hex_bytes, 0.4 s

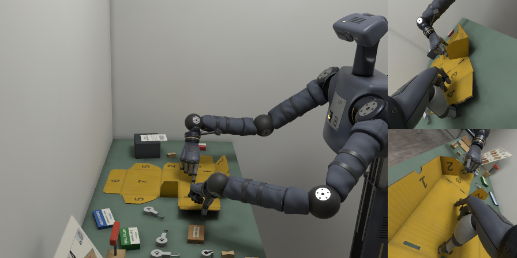R 32 816 1632, -3 100 -1, -3 -1 -100, 75, tips 15 -15 121, 15 105 123, 6 44 74, -10 40 66, -21 39 60. L 58 808 1372, -21 96 17, 16 20 -97, 26, tips 16 -18 107, 17 -75 107, 6 -44 75, -10 -40 66, -21 -39 60. Base. Camera 1678, 1 35 94, 100 -4 0

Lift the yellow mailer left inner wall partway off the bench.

8008008008008008006138008008008008008008008008008008008008008008007F97C478F7AA81280DC1A7FB82080380485B802800800800800800800800800800800800800
